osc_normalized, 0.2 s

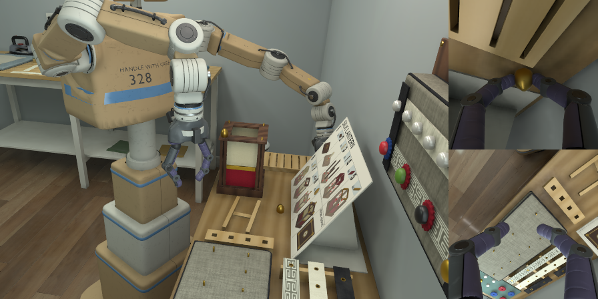R 481 -236 251, -1 0 -100, 29 96 0, 36, tips 0 -26 146, 0 26 146. L 561 403 18, 34 -19 -92, 50 87 1, 18, tips 0 18 145, 0 -16 145. Base. Camera 988 -738 668, -57 70 -43, 77 64 3

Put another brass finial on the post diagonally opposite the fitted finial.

[0.000, 0.000, 0.000, 0.000, 0.000, 0.000, 0.43, 0.000, 0.000, 0.000, 0.000, 0.000, 0.000, -0.003, 0.000, 0.010, 0.000, 0.000, 0.000, 0.95, 0.000, 0.000, 0.000, 0.000, 0.000, 0.000, 0.000, 0.000, 0.000]
